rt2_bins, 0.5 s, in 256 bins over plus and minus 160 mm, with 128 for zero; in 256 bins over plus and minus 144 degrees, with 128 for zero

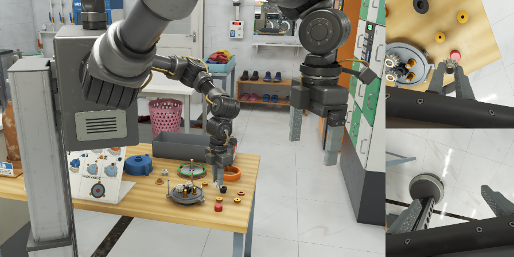R 416 -478 506, 0 0 -100, 0 -100 0, 110. L 459 151 117, 1 0 -100, 29 -96 0, 20. Base. Camera 30 -1045 765, 25 91 -33, 96 -26 1

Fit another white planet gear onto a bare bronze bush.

0 128 128 128 128 128 128 0 84 177 135 128 128 128 255 128 128 128
